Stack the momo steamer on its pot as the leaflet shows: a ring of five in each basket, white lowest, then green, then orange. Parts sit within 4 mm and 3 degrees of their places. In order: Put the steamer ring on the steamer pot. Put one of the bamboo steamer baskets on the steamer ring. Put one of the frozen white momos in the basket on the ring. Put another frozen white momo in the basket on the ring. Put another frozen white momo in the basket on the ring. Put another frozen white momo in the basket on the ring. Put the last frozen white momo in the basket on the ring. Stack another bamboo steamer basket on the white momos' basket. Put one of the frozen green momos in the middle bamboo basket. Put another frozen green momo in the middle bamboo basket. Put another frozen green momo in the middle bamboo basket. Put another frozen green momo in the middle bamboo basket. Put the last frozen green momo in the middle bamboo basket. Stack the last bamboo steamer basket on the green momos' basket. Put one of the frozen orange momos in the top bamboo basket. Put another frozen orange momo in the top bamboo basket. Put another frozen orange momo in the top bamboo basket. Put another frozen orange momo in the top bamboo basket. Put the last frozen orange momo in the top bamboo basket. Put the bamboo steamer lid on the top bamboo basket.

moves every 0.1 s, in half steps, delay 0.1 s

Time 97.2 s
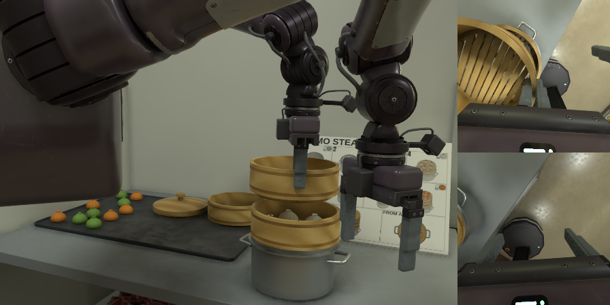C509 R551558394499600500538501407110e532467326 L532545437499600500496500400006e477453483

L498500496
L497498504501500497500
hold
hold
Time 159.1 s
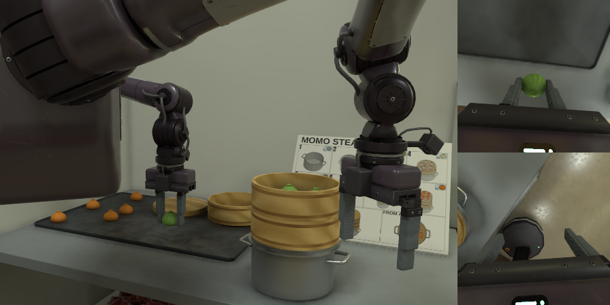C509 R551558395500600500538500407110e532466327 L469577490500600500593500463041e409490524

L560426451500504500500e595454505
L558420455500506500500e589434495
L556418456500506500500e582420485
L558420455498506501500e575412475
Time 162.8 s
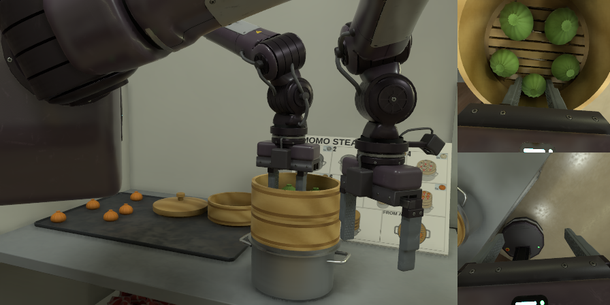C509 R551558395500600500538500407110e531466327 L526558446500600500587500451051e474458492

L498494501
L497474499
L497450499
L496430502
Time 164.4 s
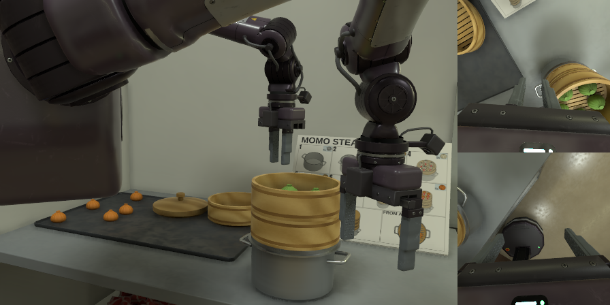C509 R551558395500600500538500407110e531466327 L528545500500600499556500417028e455454506

L465554585502528499500e481548537
L461558581502528499500e478552536
L459562577500528500500e479554533
L460562575500528500500e479554529
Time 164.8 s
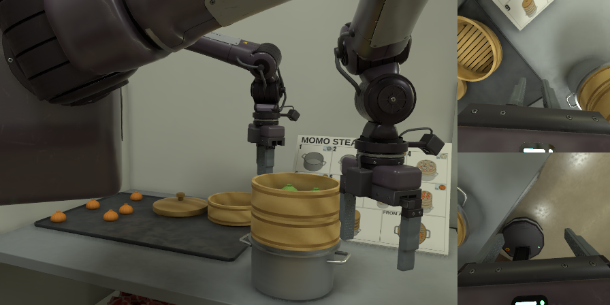C509 R551557395500600500538500407110e531466326 L520559519500600499536500407028e449465515

L460562575502528499500e481550523
L461560574502526499500e483550520
L463556568500522500500e488548515
L468546555500514500500e494540510
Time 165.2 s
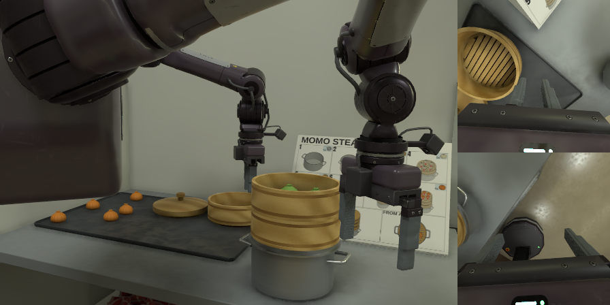C509 R551557395500600500538500407110e531466327 L511572536500600499517500402028e444476520

L478530536502506499500e500528504
L489512517
hold
hold
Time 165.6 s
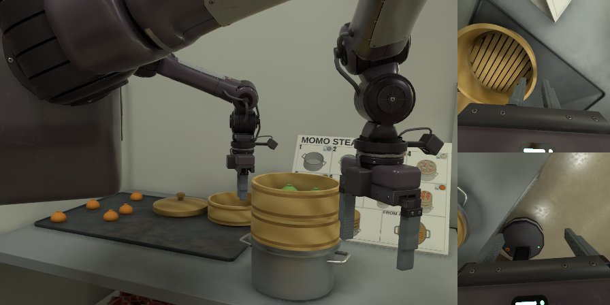C509 R551558395500600500538500407110e531466326 L509577542500600500515500401028e442479521

L498498496
hold
hold
L500498496
hold
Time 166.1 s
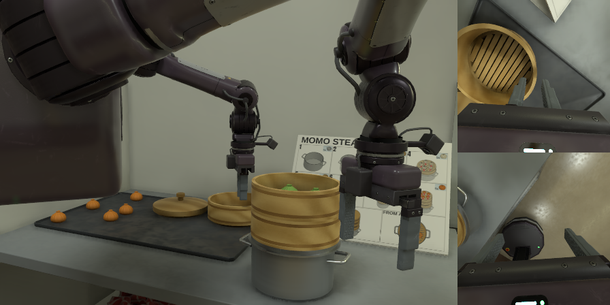C509 R551557395500600500538500407110e531466327 L509577541500600500515500401028e442479521

hold
hold
L498518496
L498540496e517532498
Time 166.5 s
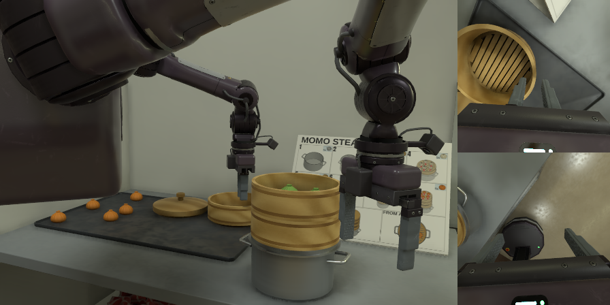C509 R551557395500600500538500407110e531466327 L509579541500600500515500401028e443480521

L498550496
L496550497
L498538496
L499522498
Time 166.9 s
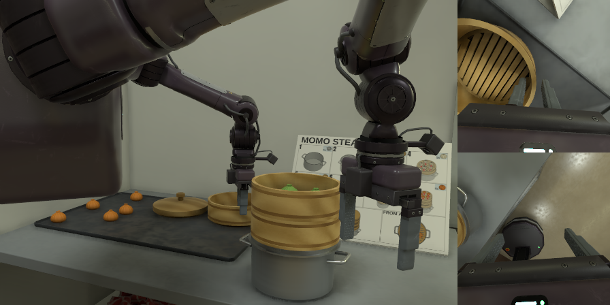C509 R551558395500600500538500407110e532466327 L509589541500600500515500401028e445486521

L499508498
L498502496
hold
L496498497500500500472
hold
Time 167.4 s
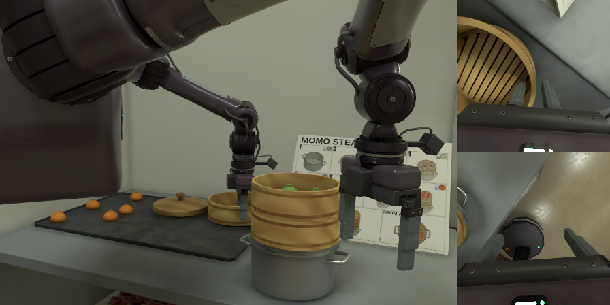C509 R551557395500600500538500407110e531466327 L509591541500600500515500401028e445487520

hold
hold
hold
hold
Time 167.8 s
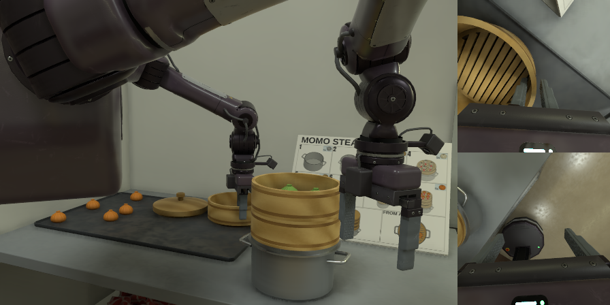C509 R551557395500600500538500407110e531466327 L509591541500600500515500401008e445487520

hold
hold
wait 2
L501478493
L502456486
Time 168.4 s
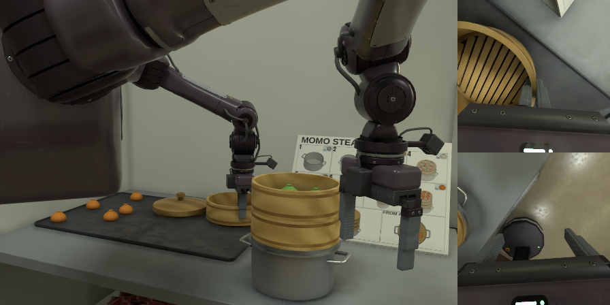C509 R551558395500600500538500407110e531466327 L509589541500600500515500401006e445486521

L505436470
L510424450500502500500
L514420435500504500500
L514424427501504502500
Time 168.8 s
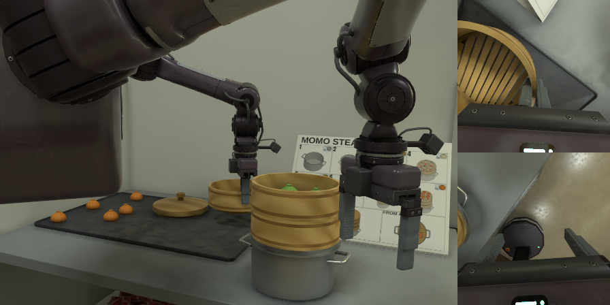C509 R551557395500600500538500407110e531466327 L511574531501600500514500401006e441480521

L516428426501504502500
L516428426500506500500e518460486
L515430425500506500500e518446482
L515428425500504500500e524444476
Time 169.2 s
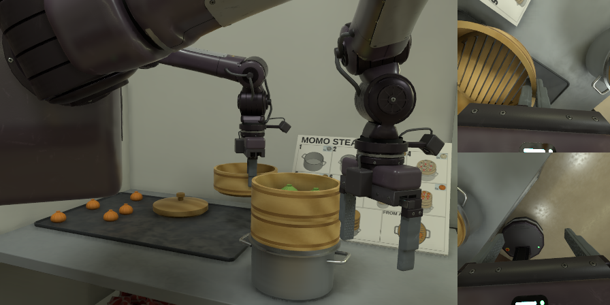C509 R551558395499600500538500407110e531466327 L515559515500600500510500400006e443471519

L515428425500504500500e526438471
L513428426500506500500e528440467
L515430425e528440463
L516436422501504502500e531448459
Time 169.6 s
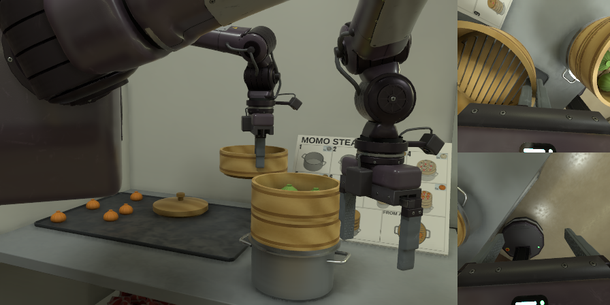C509 R551557395500600500538500407110e531466327 L519543499500600500507500400006e446458513

L518442417501506502500e533450454
L518450412500506500500e535458455
L520460409500504500500e538468456
L520472404500504500500e541466448
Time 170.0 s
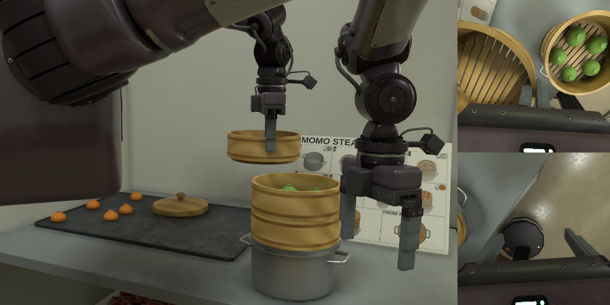C509 R551558395500600500538500407110e531466327 L523532479500600500503500400006e453448503

L519484402500506500500e542472447
L521490401e547488451
L521494401499504498500e551496451
L519498402499506498500
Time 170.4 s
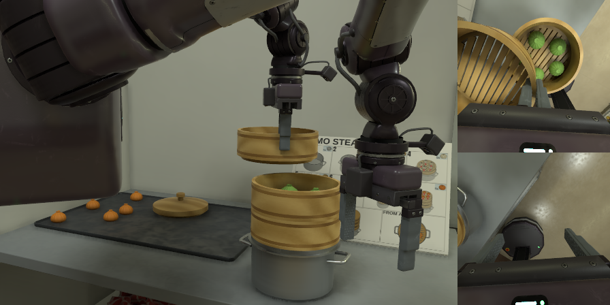C509 R551558395500600500538500407110e531466327 L528530457500600500500500400006e462444492

L519500405
L518500412500502500500
L514502430
L508504453502502499500
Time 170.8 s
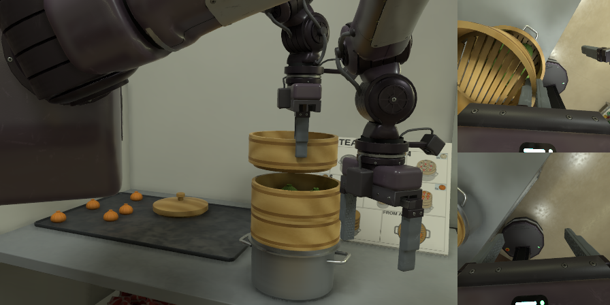C509 R551558394499600500538501407110e531466327 L533531437500600500497500400006e472444481

L502502479
L498500496
hold
hold
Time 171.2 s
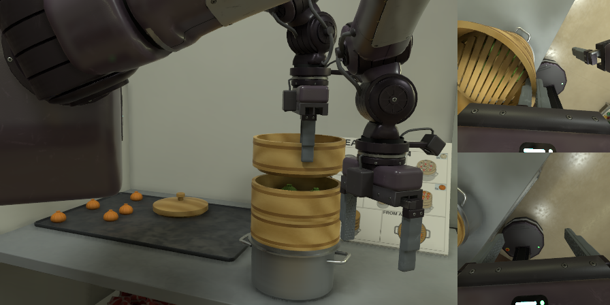C509 R551558395500600500538500407110e531466327 L533531435500600500497500400006e473445479

hold
hold
L496498502
L496496505
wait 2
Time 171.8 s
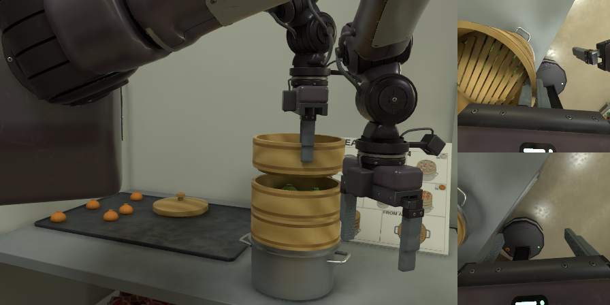C509 R551558394499600500538501407110e531466327 L533531436500600500497500400006e473445479

hold
hold
L496516502
L496532502
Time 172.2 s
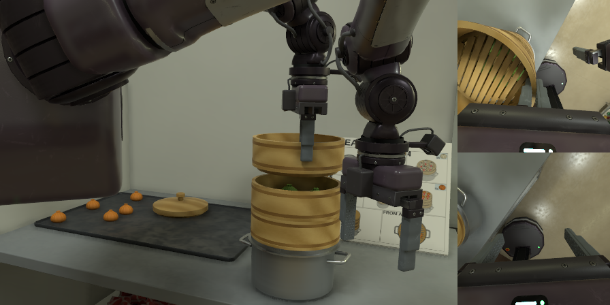C509 R551558394500600500538501407110e531466327 L533533436500600500497500400006e473445480

L496532502
L498526501
L498518501
L496512500
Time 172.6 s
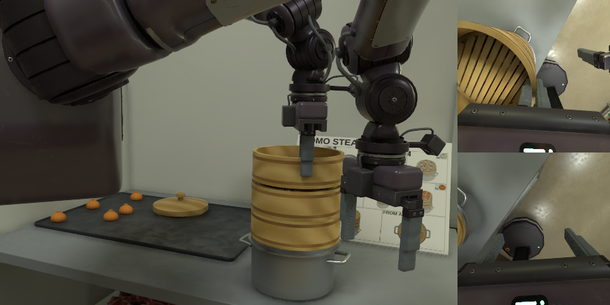C509 R551558395499600500538500407110e531466327 L533539436500600500497500400006e475449480

hold
hold
L496502502
hold
L496502502500500500516
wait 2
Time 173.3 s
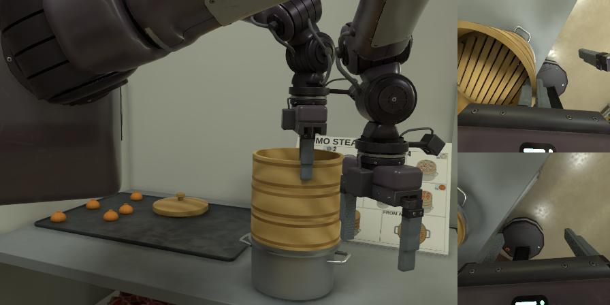C509 R551558394500600500538501407110e531466327 L533539436500600500497500400006e476449480

hold
hold
hold
L496494500
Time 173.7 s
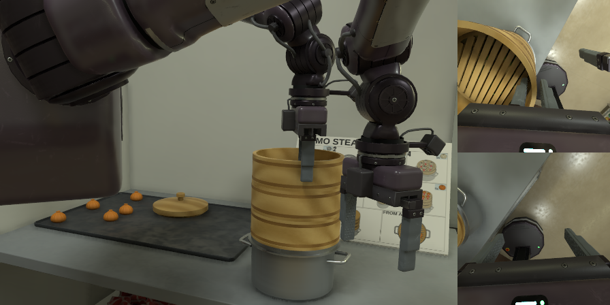C509 R551558395499600500538500407110e531466327 L533540436500600500497500400022e476449480

L496476500
L496456502
L492444506e480472492
L485442514500500500529e471464497
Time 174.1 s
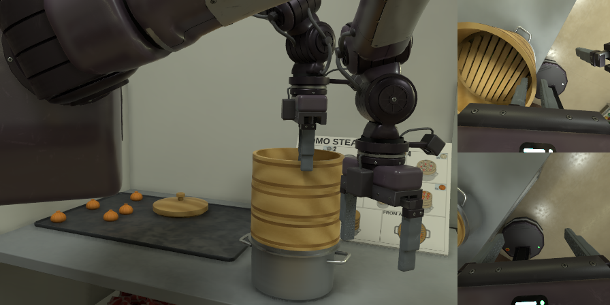C509 R551558395499600500538501407110e531466327 L533532436500600500497500400022e473445480

L466458538e460470523
L446476561e449484549
L436490576e441496564
L431498580e435500565
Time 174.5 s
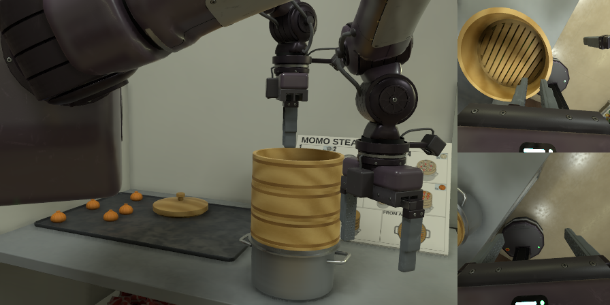C509 R551558394499600500538501407110e531466327 L523526448500600500497500400022e461440490

L430502579500502500500
L430504579
L431512576501502502500
L433522575501502502500
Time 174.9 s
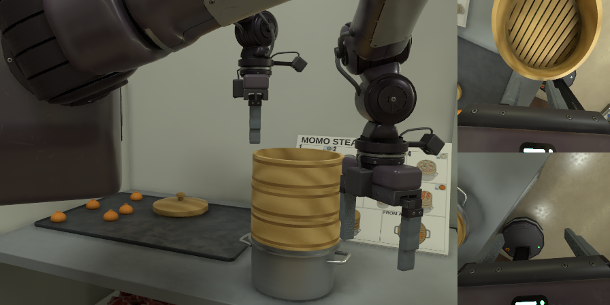C509 R551557395499600500538501407110e531466327 L508527466500600500495500400051e444443504

L436534571
L439546570500502500500e441536542
L444558562e447538536
L449566558
